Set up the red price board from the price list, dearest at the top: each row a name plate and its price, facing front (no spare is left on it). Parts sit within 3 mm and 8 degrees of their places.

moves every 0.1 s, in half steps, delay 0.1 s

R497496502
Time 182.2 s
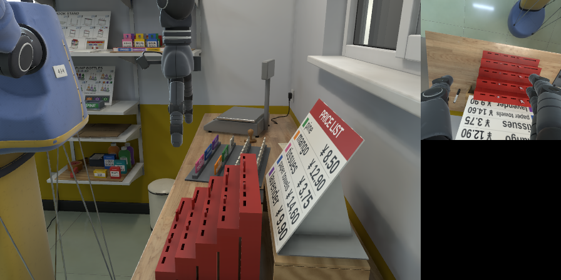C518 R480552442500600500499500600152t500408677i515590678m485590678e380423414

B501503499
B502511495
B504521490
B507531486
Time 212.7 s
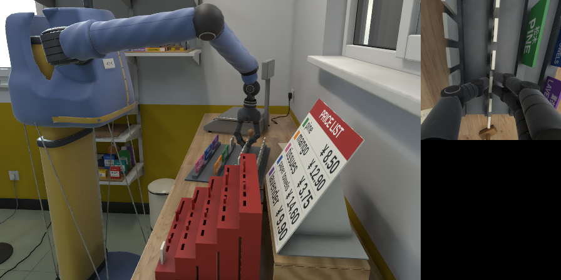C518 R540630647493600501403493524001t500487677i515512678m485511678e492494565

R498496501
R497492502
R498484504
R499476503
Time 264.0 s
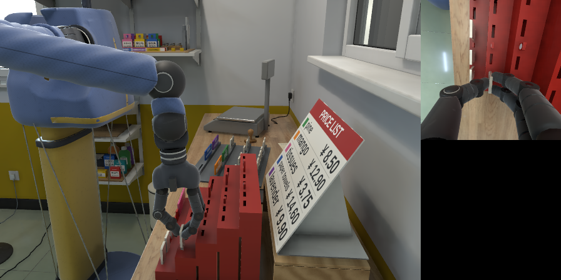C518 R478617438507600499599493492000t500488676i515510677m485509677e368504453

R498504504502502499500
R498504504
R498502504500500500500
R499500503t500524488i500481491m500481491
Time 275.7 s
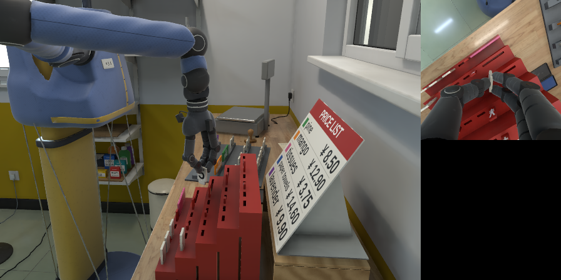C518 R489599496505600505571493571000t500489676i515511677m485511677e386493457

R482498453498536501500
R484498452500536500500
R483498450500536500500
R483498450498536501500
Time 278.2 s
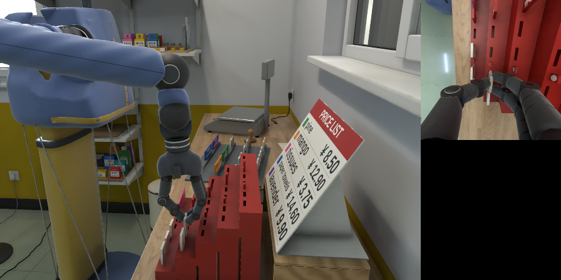C518 R480614449506600500600494493000t500489676i515511677m485511677e369503454

R498506504
R498508504
R499508503
R499508503
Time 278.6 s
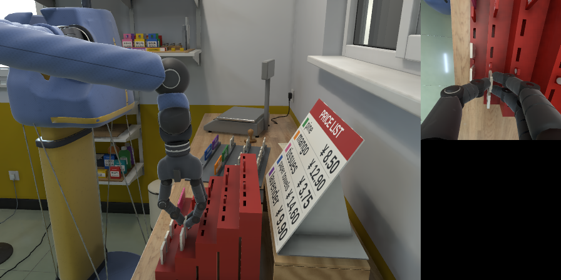C518 R479616449506600500600494492000t500489676i515511677m485511677e369504454

R499506503
R498506501
R498506501
R499496503
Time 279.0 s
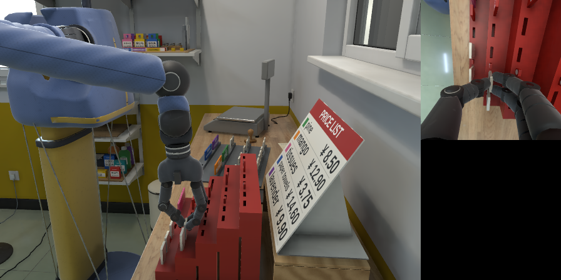C518 R480617449506600500600494493000t500489675i515511677m485511677e370504454

hold
R498498501
hold
hold
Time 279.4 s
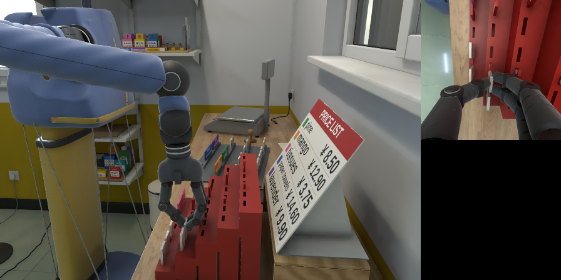C518 R480617449506600500600494492000t500489675i515511677m485511677e370504454

hold
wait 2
R498500504
R498502504
R499504503
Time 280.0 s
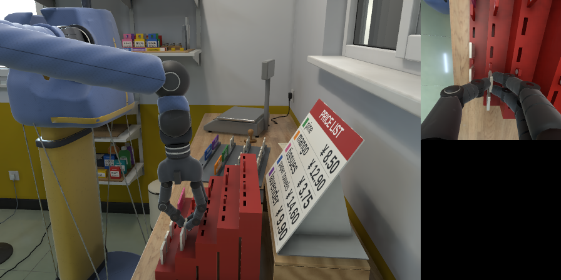C518 R479617449506600500600494492000t500489675i515511677m485511677e369504454

R499506503
R498508504
R499498503t500522489i500480491m500480491
R498496501
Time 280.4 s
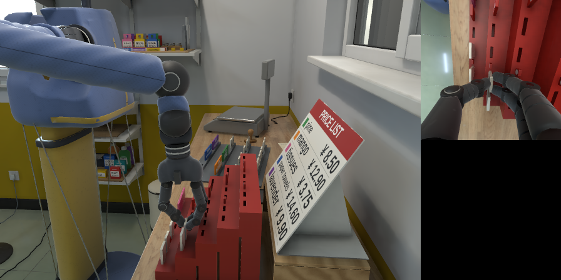C518 R480617449507600500599493492000t500489675i515511677m485511677e370504454

hold
R498498504
hold
hold
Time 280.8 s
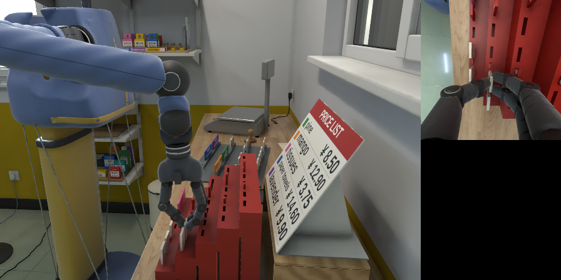C518 R480617449506600500600494492000t500489675i515511678m485511677e370504454

R498496504t500519490i500482492m500483492
Rt500508496i500492497m500493497
R499494503t500499500i500501500m500501500
R499490503t500498500i500502500m500502500
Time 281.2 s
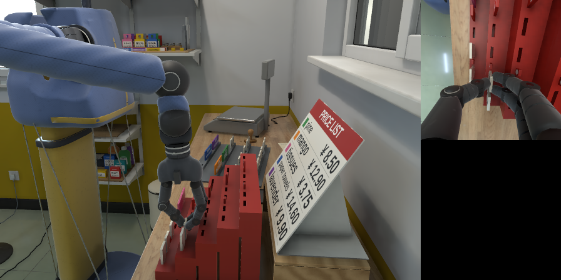C518 R479617449506600500600494492000t500488676i515511678m485511677e369504454

R499484503t500498500i500503500m500503500
R498478504t500497500i500504500m500503500
R499466510500498500500t500489500i500510500m500509500
R502454520500494500500m500509500
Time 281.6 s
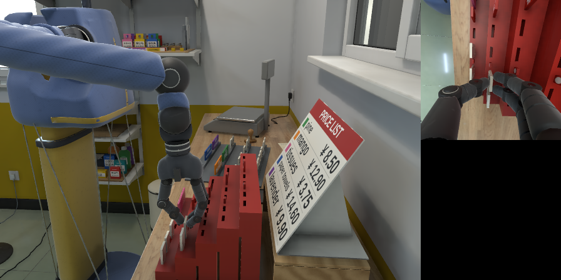C518 R480615449506600500600494492007t500485676i515515678m485514678e369504453

R508454546500486500500
R514460575500480500500
R520466595500472500500e528482505
R522470603500468500500e539476507
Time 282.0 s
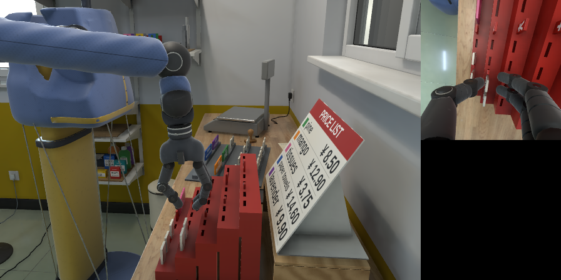C518 R481606458507600500600493502025t500475676i515523678m485523678e370502454

R523474604500464500500t500500501
R524478606501462502500
R522484603501462502500
R525486599503464501500e555468515
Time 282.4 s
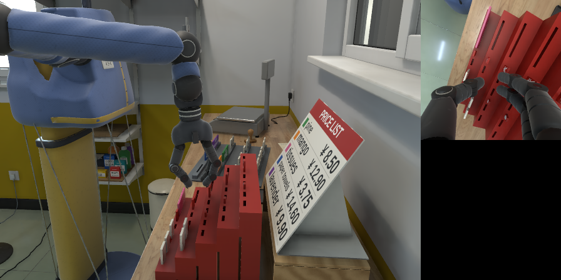C518 R487601480507600501596493528026t500475677i515523678m485523678e378497455

R524488597503464501500e557458518
R526488596502462499500e554468517
R524494593500462500500e557482518
R524496590502462499500e558486520
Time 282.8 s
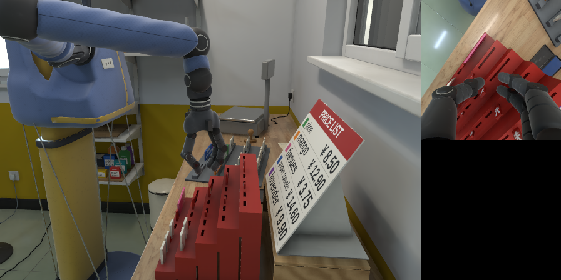C518 R493599501506600503584493553026t500475677i515524678m485523678e391490459

R525500587503464501500
R526502584502464499500
R526502584500464500500
R524502585500462500500e565488529
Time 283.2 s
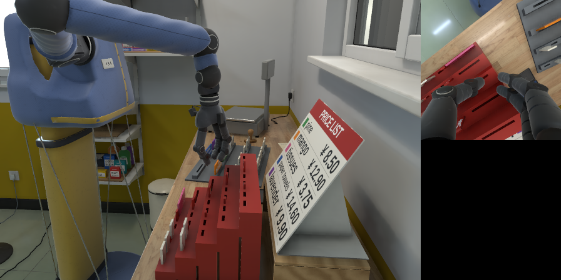C518 R499600520504600505566493575026t500475677i515524678m485523678e405487464

R524504585502462499500e566488534
R526504584502462499500
R525506583502464499500
R525506583502464499500
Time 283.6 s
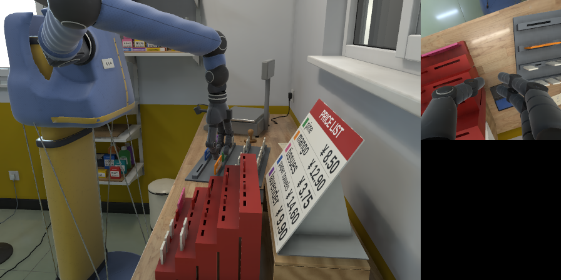C518 R506601540502600506539493592026t500475677i515524678m485523678e423483474

R524506581500462500500e565494541
R524506581500462500500e565492545
R525506583500464500500e563494545
R525508583502464499500e562500547
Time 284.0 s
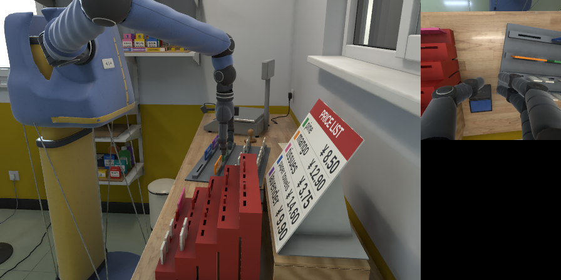C518 R511603555501600507516493599026t500475677i515524678m485523678e435482481

R527506582502464499500e561500550
R524506581500462500500e562504552
R523506584500462500500e559498554
R523506584502464499500
